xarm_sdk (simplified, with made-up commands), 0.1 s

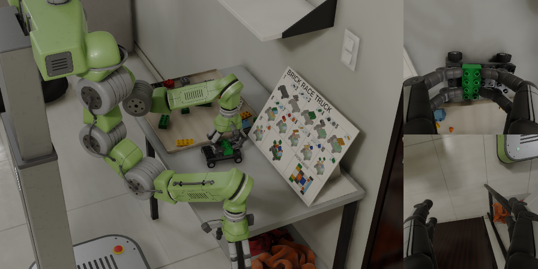R 311 -529 101, 0 0 -100, 14 99 0, 126, tips 18 -74 147, 18 74 147, -18 74 147, -18 -74 147. L 529 -40 49, -1 1 -100, -99 14 1, 26, tips 18 22 130, 18 -20 130, -18 -20 130, -18 21 130. Base. Camera -258 -1593 1439, 32 73 -61, 91 -41 0
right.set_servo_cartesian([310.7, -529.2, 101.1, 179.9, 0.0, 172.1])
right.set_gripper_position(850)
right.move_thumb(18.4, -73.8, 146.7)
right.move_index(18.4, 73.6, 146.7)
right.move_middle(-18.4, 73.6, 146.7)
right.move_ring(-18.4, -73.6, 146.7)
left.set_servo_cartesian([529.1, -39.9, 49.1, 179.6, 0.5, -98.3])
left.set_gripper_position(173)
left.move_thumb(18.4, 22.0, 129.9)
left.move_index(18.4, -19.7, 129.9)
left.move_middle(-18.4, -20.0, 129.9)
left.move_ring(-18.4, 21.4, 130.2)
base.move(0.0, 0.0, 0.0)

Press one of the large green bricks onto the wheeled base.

right.set_servo_cartesian([311.3, -529.5, 100.8, 179.9, -0.1, 172.1])
left.set_servo_cartesian([528.4, -39.3, 46.1, 179.4, 0.5, -98.3])
left.set_gripper_position(73)
left.move_thumb(18.4, 18.9, 128.6)
left.move_index(18.4, -12.1, 126.8)
left.move_middle(-18.4, -14.0, 127.5)
left.move_ring(-18.4, 13.0, 127.2)
base.move(0.0, -0.1, 0.0)
